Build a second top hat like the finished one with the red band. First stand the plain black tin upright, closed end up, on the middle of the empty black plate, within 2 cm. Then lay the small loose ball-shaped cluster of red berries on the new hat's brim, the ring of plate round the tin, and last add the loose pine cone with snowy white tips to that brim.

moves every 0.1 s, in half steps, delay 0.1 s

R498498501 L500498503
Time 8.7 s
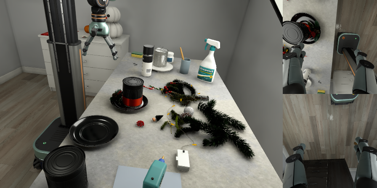C529 R291570422500600500599500487126t500425646i512574647m488574647e300528499 L453572468500600500401500513126t500575645i512426647m488426647e501480522

L498494491497500500500
R500498503 L498486474494498499500
L499476450492498499500
L500470429488498501500
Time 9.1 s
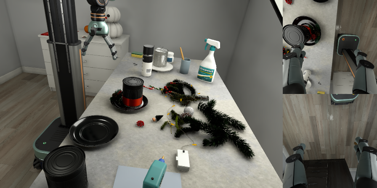C529 R291570422500600500599500487126t500425646i512574647m488574647e301528499 L453570463500600498401500512126t500575645i512426647m488426647e500483523

L500466412486496501500
L501464403483496501500
L498462400482496499500
L498460400482496499500
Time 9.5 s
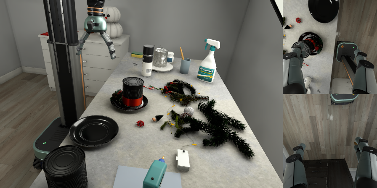C529 R291570422500600500599500487126t500425646i512574647m488574647e301528499 L453563444499599487401500510126t500575645i512426647m488426647e494498521

L498460403483496501500
L499462404482496499500
L501462403482496499500
L500462402482496499500
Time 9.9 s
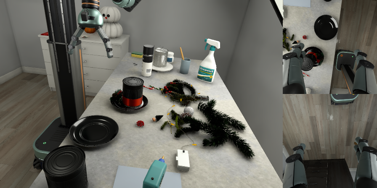C529 R291570422500600500599500487126t500425646i512574647m488574647e301528499 L453555422499597475400501507126t500575645i512426647m488426647e482512512

L500462402482496499500
L498462403483496501500
L498462403483496501500
L500460402482494499500
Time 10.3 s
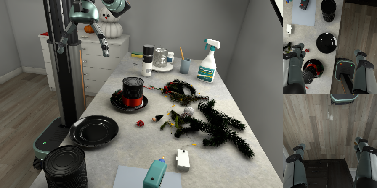C529 R291570422500600500599500487126t500425646i512574647m488574647e301528499 L453548400499593464400501504126t500575645i512426647m488426647e470518497

L500460402482494499500
L500462402482496499500
L500462402482496499500
L501462403482496499500
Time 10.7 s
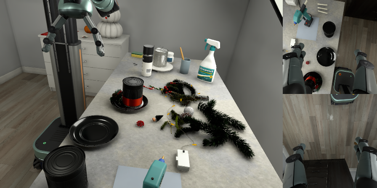C529 R291570422500600500599500487126t500425646i512574647m488574647e301528500 L453540378500588453400501501126t500575645i512426647m488426647e459517482

L499462404482496499500
L501460403482496499500
L501462403482494499500
L500466412483494501500
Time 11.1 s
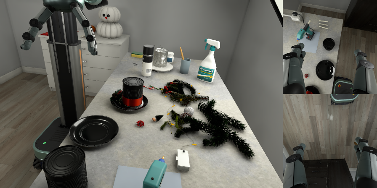C529 R291570422500600500599500487126t500425646i512574647m488574647e301528500 L453532357502582443400501498126t500575645i512426647m488426647e450510468

L499470427486496501500
L502478450489498499500
L502486473492498499500
hold
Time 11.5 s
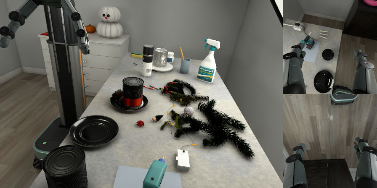C529 R291570422500600500599500487126t500425646i512574647m488574647e301528500 L453527342503577437400500496126t500575645i512426647m488426647e444499458

hold
hold
hold
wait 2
L499496506
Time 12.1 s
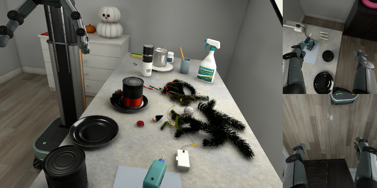C529 R291570422500600500599500487126t500425646i512574647m488574647e301528500 L453527342503576436400500495126t500575645i512426647m488426647e443499457

hold
hold
hold
hold
R500504503 L498502504
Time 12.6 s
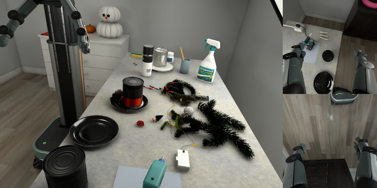C529 R291570422500600500599500487126t500425646i512574647m488574647e301528500 L453527342503576436400500495126t500575645i512426647m488426647e443499458

R500514503e499512496 L498510504e496508495
R498524504e499526496 L498522504e496522495
R497534502e499538496 L500532503e498532494
R498540501e499540496 L500538503e496536495
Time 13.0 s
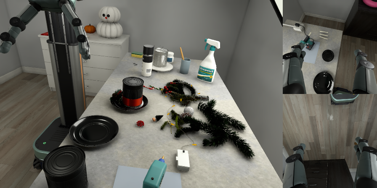C529 R290574422500600500599500487126t500425646i512574647m488574647e301531500 L453531342503577436400500495126t500575645i512426647m488426647e443502458

R500548503e500542497 L500548503e498540497
R500550503e500542497 L498550504e496540498
R500548503e500540497 L498546504e498538497
R500540503e499540496 L498538504e498538497
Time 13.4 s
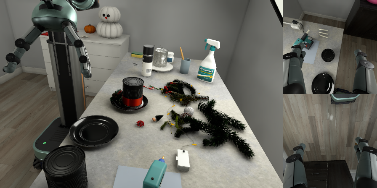C529 R290585422500600500599500487126t500425646i512574647m488574647e301540500 L453541342503577436400500495126t500575645i512426647m488426647e443511458

R500538503e499540496 L498538504e498538497
R498540501e499540496 L500538503e498536497
R498540501e499540496 L500538503e498536497
R500540503e499540496 L500540503e498538497
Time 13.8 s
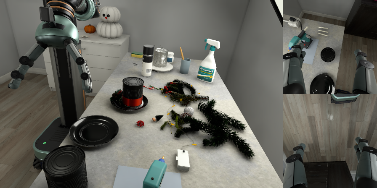C529 R290595422500600500599500487126t500425646i512574647m488574647e301551500 L453551342503577436400500495126t500575645i512426647m488426647e443522458

R500538503e499540496 L498538504e498538497
R500538503e499540496 L498538504e498536497
R498540501e499540496 L500538503e498536497
R498540501e499540496 L500538503e496536495
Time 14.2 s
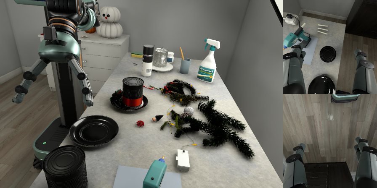C529 R290604422500600500599500487126t500425646i512574647m488574647e301560500 L453560342503577436400500495126t500575645i512426647m488426647e443531458

R500540503e499540496 L500538503e498536497
R500542503e500540497 L498540504e498538497
R500538503e500540497 L498538504e498536497
R500536503e499538496 L498536504e498536497
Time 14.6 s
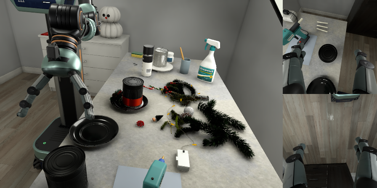C529 R290612422500600500599500487126t500425646i512574647m488574647e301566500 L453568342503577436400500495126t500575645i512426647m488426647e443538458

R498536501e499538496 L500536503e498534497
R498540501e499540496 L500538503e498536497
R498538501e499540496 L500536503e498536497
R500540503e500542497 L500538503e498538497
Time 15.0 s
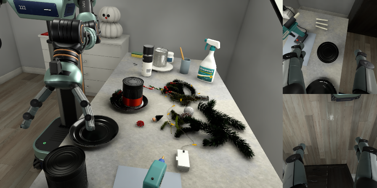C529 R290621422500600500599500487126t500425646i512574647m488574647e300577500 L453577342503576436400500495126t500575645i512426647m488426647e443548458

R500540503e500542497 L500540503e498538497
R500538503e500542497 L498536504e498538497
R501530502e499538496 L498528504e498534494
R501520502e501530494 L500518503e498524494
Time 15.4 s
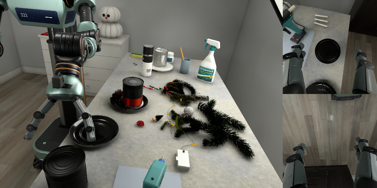C529 R290628422500600500599500487126t500425646i512574647m488574647e301584500 L453584342503576436400500495126t500575645i512426647m488426647e443555458

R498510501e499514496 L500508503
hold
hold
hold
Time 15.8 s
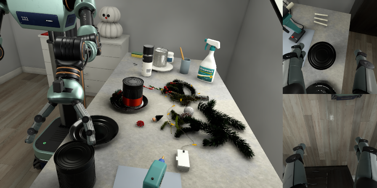C529 R290630422500600500599500487126t500425646i512574647m488574647e301588500 L453586342503576436400500495126t500575645i512426647m488426647e443559457

R500500503
hold
L506498508503504500500
L518496519510510500500
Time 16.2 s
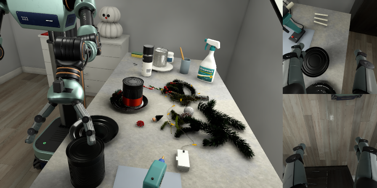C529 R290630422500600500599500487126t500425646i512574647m488574647e300588500 L453587342503577436400500496126t500575645i512426647m488426647e443559458

L533494533516514501500
L543494542520520500500
L543496542520520500500
L531496534514516499500
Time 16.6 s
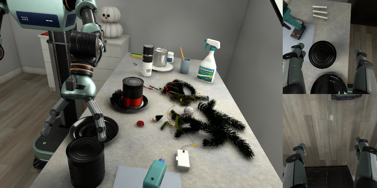C529 R290630422500600500599500487126t500425646i512574647m488574647e301588500 L461586349496584445400500507126t500575645i512426647m488426647e449556458

L516496521510510500500
L506496511
hold
hold
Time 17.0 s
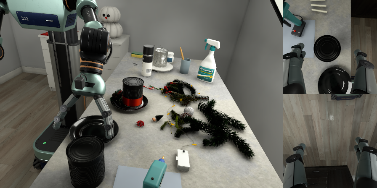C529 R290630422500600500599500487126t500425646i512574647m488574647e301588500 L464586352493587451401500513126t500575645i512426647m488426647e452553457

L500500503t500499500i500501500m500501500
L501512502t500495500i500505500m500505500
L503528498
L505544496499500498500t500495500i500505500m500505500
L505550496t500496500i500504500m500504500
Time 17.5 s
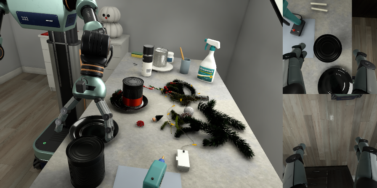C529 R290630422500600500599500487126t500425646i512574647m488574647e301588500 L464589352493587451401500513124t500571646i512430647m488430647e452553457

L502554496t500496500i500504500m500504500
L499550496t500499500i500501500m500501500
L498540497t500499500i500501500m500501500
L499526498i500501500m500501500
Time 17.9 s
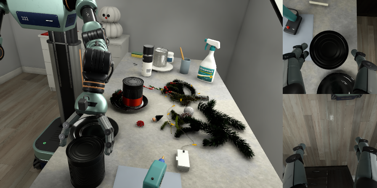C529 R291630422500600500599500487126t500425646i512574647m488574647e301588500 L465601350493587451401500513115t500567646i512435647m488435647e450553457

L498514501
Lt500499500
Lt500500499i500499500m500499500
hold
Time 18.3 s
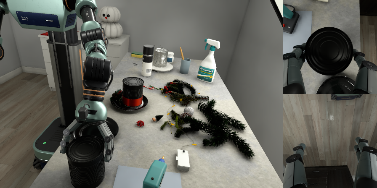C529 R290630422500600500599500487126t500425646i512574647m488574647e301588500 L465605350494587451401500513113t500566646i512436647m488436647e450553456

Lt500501500
hold
L498496501
L498494501
hold
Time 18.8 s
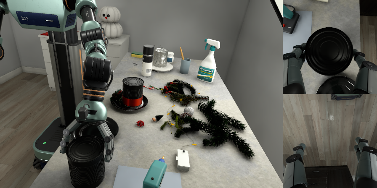C529 R290630422500600500599500487126t500425646i512574647m488574647e301588500 L465605349494587450401500513115t500567646i512435647m488435647e449553456

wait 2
Lt500494500i500504500m500504500
hold
Li500504500m500504500
Li500504500m500504500
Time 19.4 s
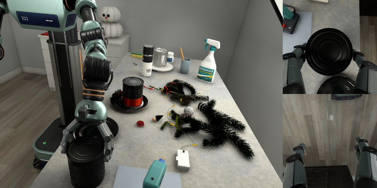C529 R290630422500600500599500487126t500425646i512574647m488574647e301588500 L465605349494587451401500513105t500561646i512439647m488439647e449552456

Lt500499500i500504500m500504500
Lt500499500i500504500m500504500
Lt500498500i500504500m500504500
Lt500497500i500504500m500504500
Lt500497500i500504500m500504500
Lt500501500i500499500m500499500
Lt500495501i500504501m500504501
